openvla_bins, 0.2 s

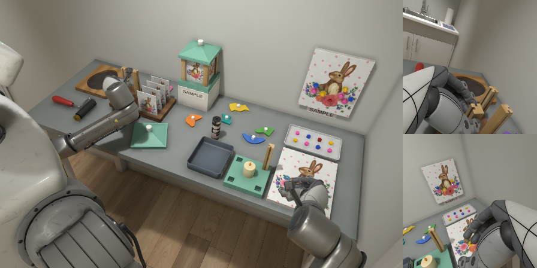R 237 141 836, -34 0 94, 90 -29 33, 30, tips 15 27 134, 25 74 135, 6 74 135, -11 74 131. L -310 -207 1277, 31 -14 94, 92 29 -26, 16, tips 16 -33 134, 26 -65 135, 7 -65 135, -11 -44 69. Base. Camera 892, 3 -71 -71

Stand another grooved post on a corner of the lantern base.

128 128 128 128 128 128 74 128 128 128 128 128 128 128 128 128 128 128 128 128 125 125 128 128 128 0 128 125 127 128 129 128 128 129 127 128 128 127 128 128 128
